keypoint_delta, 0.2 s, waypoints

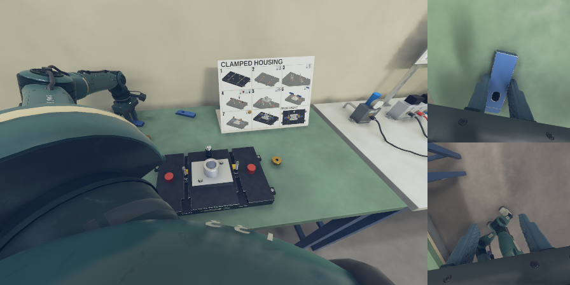R 491 311 -131, -1 100 0, 15 1 -99, 61. L -386 480 606, -1 100 0, -19 0 -98, 28. Base. Head 42 46. Camera 494, 0 72 70, 100 0 0

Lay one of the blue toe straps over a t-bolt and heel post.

L509484494505500527495500473
